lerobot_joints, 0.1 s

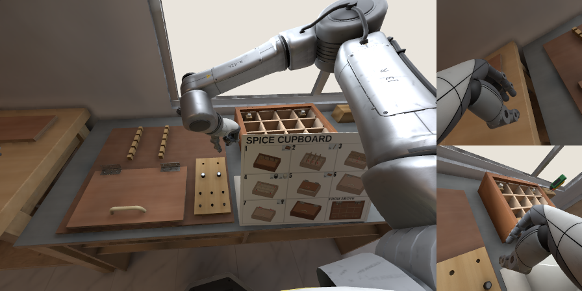R joints 100 42 -98 107 -103 97 -37, 544 -132 140, 0 -1 -100, 50 -86 1, 14, tips 15 30 134, 16 72 135, 7 47 80, -11 44 71. L joints 11 79 3 117 65 -77 34, 567 532 222, 0 0 -100, -100 -8 0, 24, tips 15 -30 134, 26 -70 135, 6 -70 136, -11 -44 71. Torso joints 685. Base. Head -13 46. Camera 134 -16 585, 67 -16 -72, -23 -97 0
{"right_j1.pos": 99.9, "right_j2.pos": 42.5, "right_j3.pos": -97.8, "right_j4.pos": 106.9, "right_j5.pos": -103.0, "right_j6.pos": 96.8, "right_j7.pos": -36.7, "right_grip.pos": 13, "right_thumb_x.pos": 15.2, "right_thumb_y.pos": 29.7, "right_thumb_z.pos": 133.9, "right_index_x.pos": 16.5, "right_index_y.pos": 71.9, "right_index_z.pos": 135.5, "right_middle_x.pos": 6.8, "right_middle_y.pos": 47.0, "right_middle_z.pos": 79.9, "right_ring_x.pos": -10.8, "right_ring_y.pos": 43.5, "right_ring_z.pos": 71.4, "left_j1.pos": 11.3, "left_j2.pos": 78.9, "left_j3.pos": 3.1, "left_j4.pos": 116.7, "left_j5.pos": 65.5, "left_j6.pos": -76.6, "left_j7.pos": 34.4, "left_grip.pos": 23, "left_thumb_x.pos": 15.2, "left_thumb_y.pos": -29.9, "left_thumb_z.pos": 133.8, "left_index_x.pos": 26.1, "left_index_y.pos": -70.4, "left_index_z.pos": 135.5, "left_middle_x.pos": 6.5, "left_middle_y.pos": -70.3, "left_middle_z.pos": 135.6, "left_ring_x.pos": -10.6, "left_ring_y.pos": -43.7, "left_ring_z.pos": 71.2, "t1.pos": 684.9, "forward.pos": 0.0, "left.pos": 0.0, "turn_left.pos": 0.0, "pan.pos": -13.1, "tilt.pos": 46.0}

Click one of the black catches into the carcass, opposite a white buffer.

{"right_j1.pos": 99.7, "right_j2.pos": 36.7, "right_j3.pos": -96.7, "right_j4.pos": 107.1, "right_j5.pos": -103.0, "right_j6.pos": 97.1, "right_j7.pos": -34.2, "right_grip.pos": 13, "right_thumb_x.pos": 14.8, "right_thumb_y.pos": 29.4, "right_thumb_z.pos": 133.8, "right_index_x.pos": 16.4, "right_index_y.pos": 71.6, "right_index_z.pos": 135.4, "right_middle_x.pos": 6.8, "right_middle_y.pos": 47.2, "right_middle_z.pos": 80.0, "right_ring_x.pos": -10.8, "right_ring_y.pos": 43.5, "right_ring_z.pos": 71.5, "left_j1.pos": 11.3, "left_j2.pos": 78.9, "left_j3.pos": 3.1, "left_j4.pos": 116.8, "left_j5.pos": 65.5, "left_j6.pos": -76.6, "left_j7.pos": 34.4, "left_grip.pos": 23, "left_thumb_x.pos": 14.9, "left_thumb_y.pos": -30.1, "left_thumb_z.pos": 133.8, "left_index_x.pos": 26.1, "left_index_y.pos": -70.4, "left_index_z.pos": 135.5, "left_middle_x.pos": 6.4, "left_middle_y.pos": -70.3, "left_middle_z.pos": 135.6, "left_ring_x.pos": -10.6, "left_ring_y.pos": -43.7, "left_ring_z.pos": 71.3, "t1.pos": 684.9, "forward.pos": 0.0, "left.pos": 0.0, "turn_left.pos": 0.0, "pan.pos": -13.0, "tilt.pos": 46.0}
